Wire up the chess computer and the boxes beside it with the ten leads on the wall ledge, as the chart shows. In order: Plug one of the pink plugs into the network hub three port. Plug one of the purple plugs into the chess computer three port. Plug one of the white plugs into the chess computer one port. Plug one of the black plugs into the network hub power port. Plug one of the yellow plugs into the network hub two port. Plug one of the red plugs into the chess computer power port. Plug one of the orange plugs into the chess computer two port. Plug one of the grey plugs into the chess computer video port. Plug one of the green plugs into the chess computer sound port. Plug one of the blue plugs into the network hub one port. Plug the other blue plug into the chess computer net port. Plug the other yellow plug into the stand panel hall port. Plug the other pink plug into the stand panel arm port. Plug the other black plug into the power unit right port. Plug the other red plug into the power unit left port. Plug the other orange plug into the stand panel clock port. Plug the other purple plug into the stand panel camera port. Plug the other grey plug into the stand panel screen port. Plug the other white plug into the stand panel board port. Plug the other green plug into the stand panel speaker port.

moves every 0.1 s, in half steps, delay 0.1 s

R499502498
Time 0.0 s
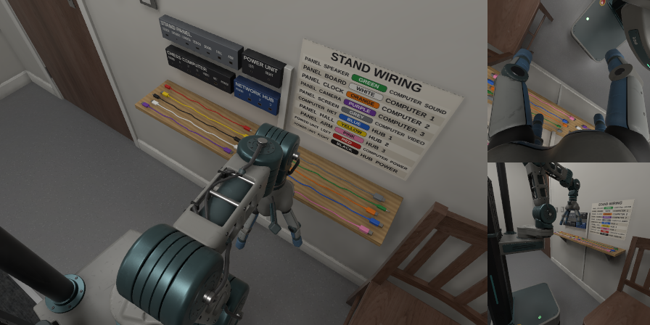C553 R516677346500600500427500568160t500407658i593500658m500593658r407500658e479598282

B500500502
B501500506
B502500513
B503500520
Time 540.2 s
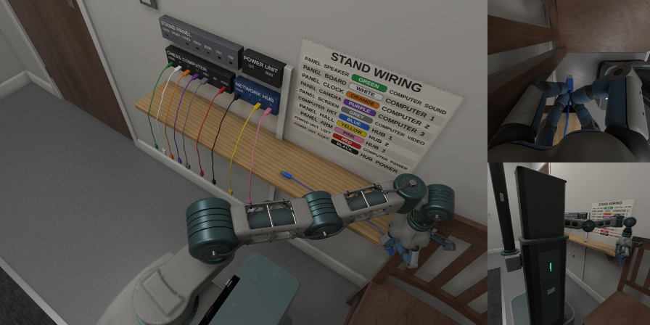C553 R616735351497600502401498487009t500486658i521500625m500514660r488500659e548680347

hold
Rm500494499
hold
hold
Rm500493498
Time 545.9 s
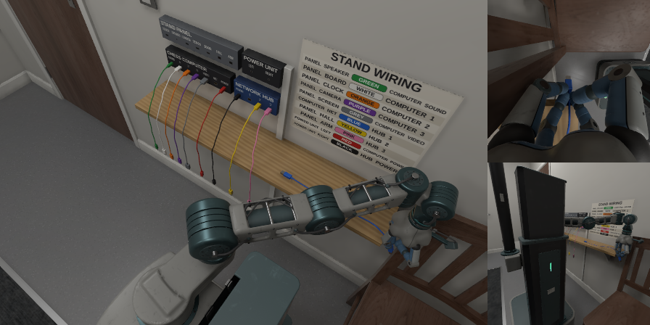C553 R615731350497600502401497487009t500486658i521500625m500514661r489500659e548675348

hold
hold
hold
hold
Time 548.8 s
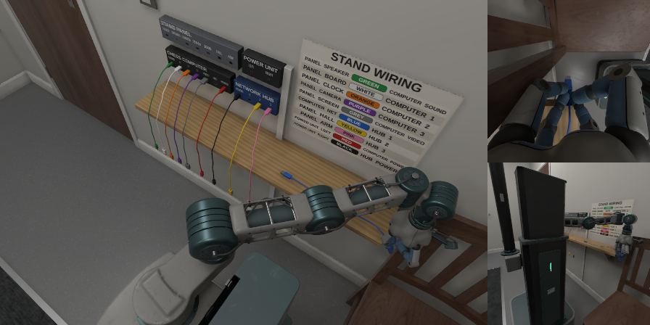C553 R615731350497600502401498487009t500486658i521500625m500514661r489500659e548675348

hold
hold
hold
hold
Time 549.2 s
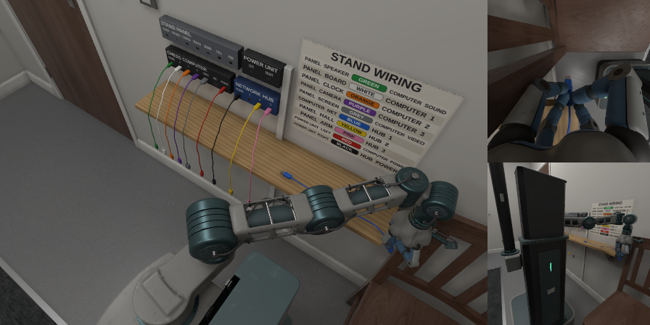C553 R615731350497600502401497487009t500486658i521500625m500514661r489500659e548675348

hold
hold
hold
hold
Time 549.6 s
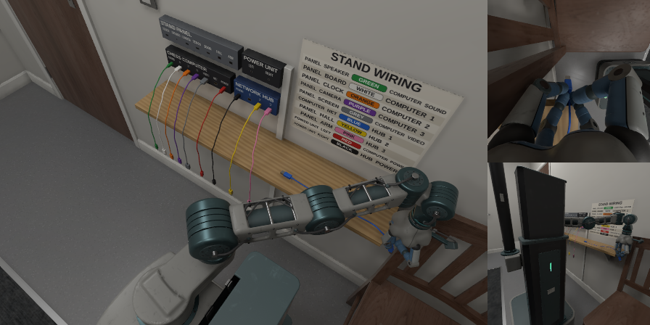C553 R615731350497600502401498487009t500486658i521500625m500514661r489500659e548675348

hold
hold
hold
hold
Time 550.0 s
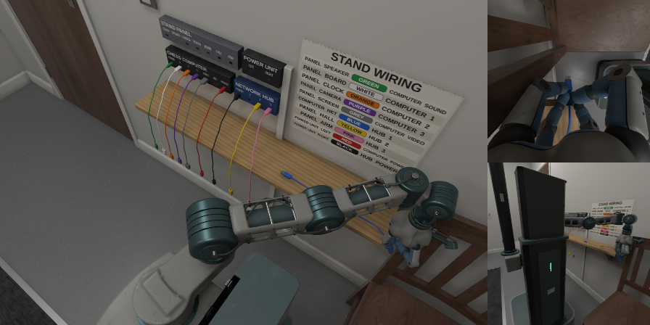C553 R615731350497600502401498487009t500486658i521500625m500514661r489500659e548675348

hold
hold
hold
hold
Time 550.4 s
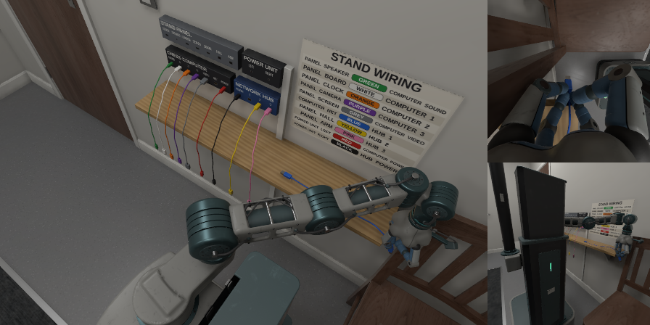C553 R615731350497600502401497487009t500486658i521500625m500514661r489500659e548675348

hold
hold
hold
hold
hold
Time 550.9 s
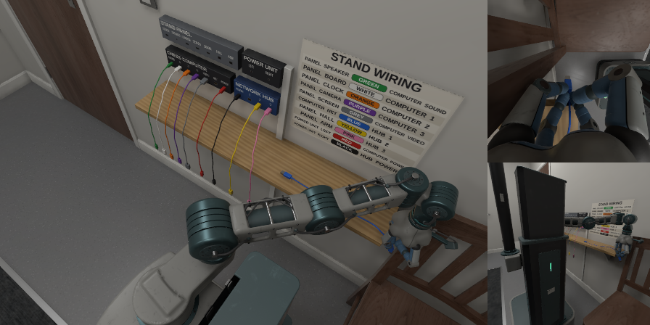C553 R615731350497600502401498487009t500486658i521500625m500514661r489500659e548675348

hold
hold
hold
hold
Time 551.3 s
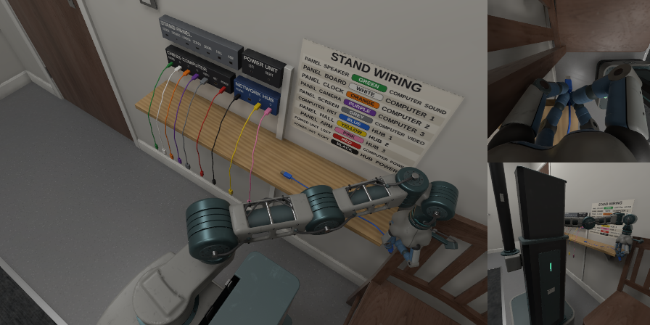C553 R615731350497600502401497487009t500486658i521500625m500514661r489500659e548675348

hold
hold
hold
hold
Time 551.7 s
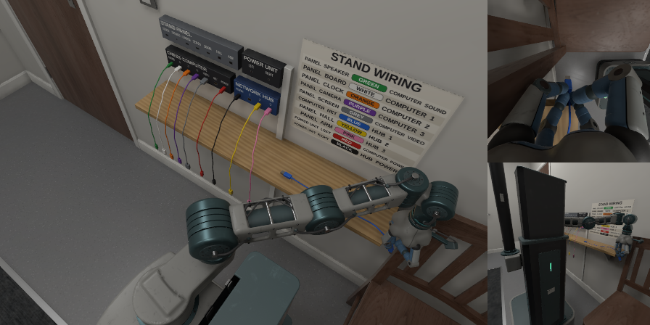C553 R615731350497600502401498487009t500486658i521500625m500514661r489500659e548675348

hold
hold
hold
hold
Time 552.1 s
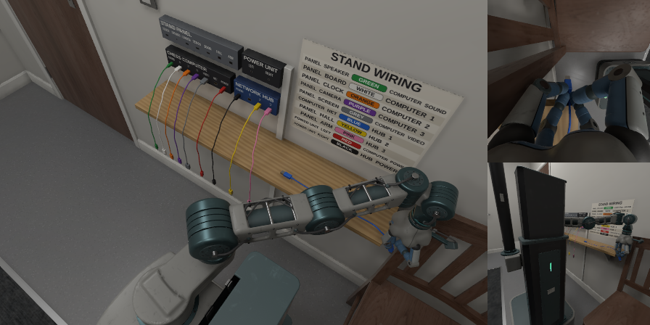C553 R615731350497600502401498487009t500486658i521500625m500514661r489500659e548675348

hold
hold
hold
hold
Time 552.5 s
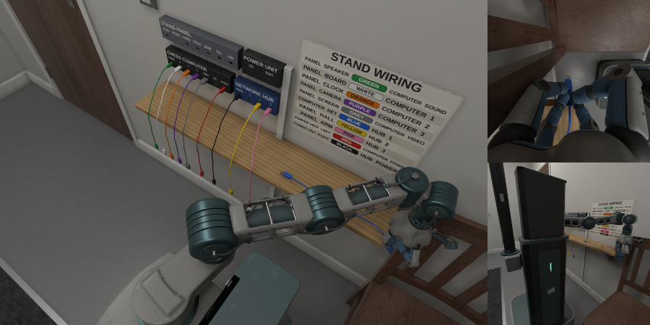C553 R615731350497600502401497487009t500486658i521500625m500514661r489500659e548675348

hold
hold
hold
hold
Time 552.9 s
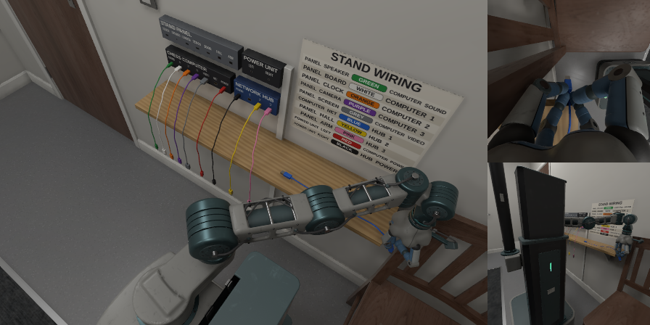C553 R615731350497600502401498487009t500486658i521500625m500514661r489500659e548675348

hold
hold
hold
hold
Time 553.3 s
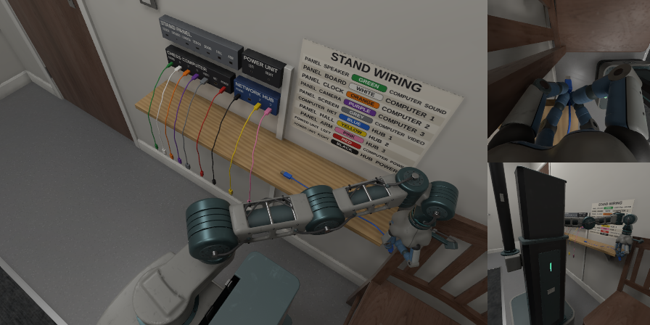C553 R615731350497600502401497487009t500486658i521500625m500514661r489500659e548675348

R500498500499500498500
R498496501495500494500
R495494504490500488500
R492492506485500479500
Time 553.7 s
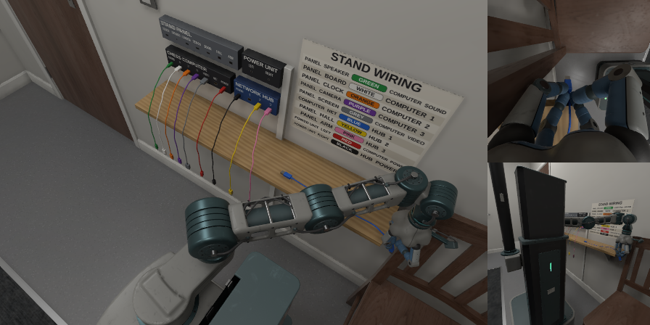C553 R615730350500600500401500487009t500486658i521500625m500514661r489500659e546674351

R492490506478500471500
R490488506472500466500e424496556
R488488507471500465500e416494552
R488488507471500465500e414496543
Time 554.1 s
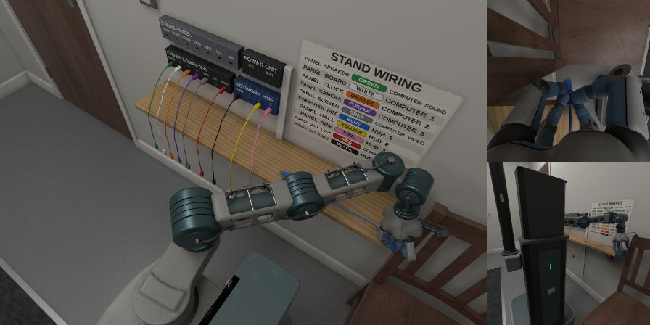C553 R614728351521596484403519485009t500486658i521500625m500514661r489500659e531674362

R486490509472502466500e414498538
R482492513475502466500e420502535
R477492516476500468500e425508532
R474494519476500471500e429512531
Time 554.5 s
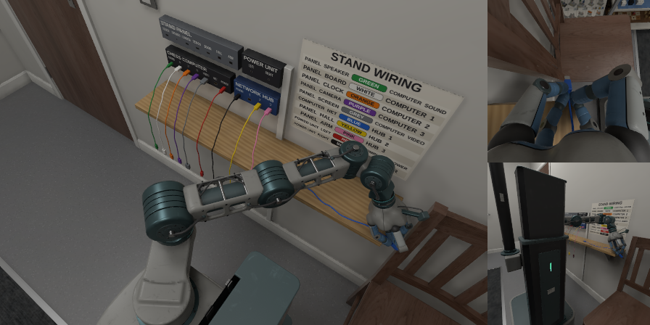C553 R611725353543584467410539481009t500486658i521500625m500514661r489500659e514674369

R474496519477500472500e437518527
R473498520477500472500e441524526
R473500517478502474500e448520525
R480498517485502479500
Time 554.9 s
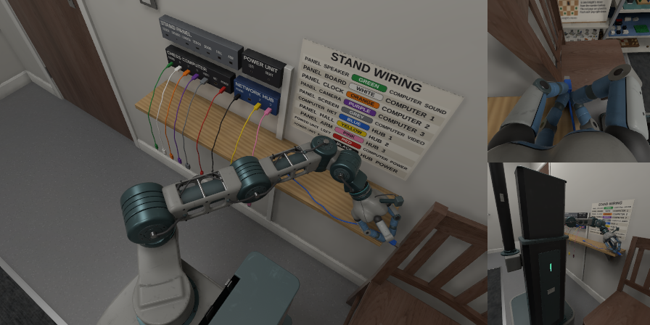C553 R606724356559567455419552473009t500486658i521500625m500514661r489500659e502678374

R488498510490500488500
R498500501497500497500
R506502495504500505500
R514502488509500514500
